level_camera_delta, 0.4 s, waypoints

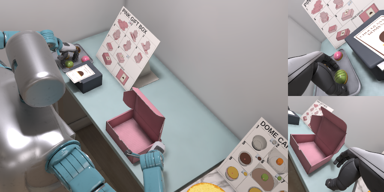R 164 1203 762, -13 97 18, 55 -8 83, 50, tips 15 14 124, 21 79 125, 4 79 125. L -224 1296 1352, 1 100 1, -66 1 -75, 54, tips 15 -12 124, 21 -81 126, 4 -81 126. Base. Camera 1319, 9 74 67, 99 -11 0

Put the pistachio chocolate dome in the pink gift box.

R500500500500500500501t500500500i500500500m500500500 L500506500500500500493t501494501i500504500m500505500 B500500500
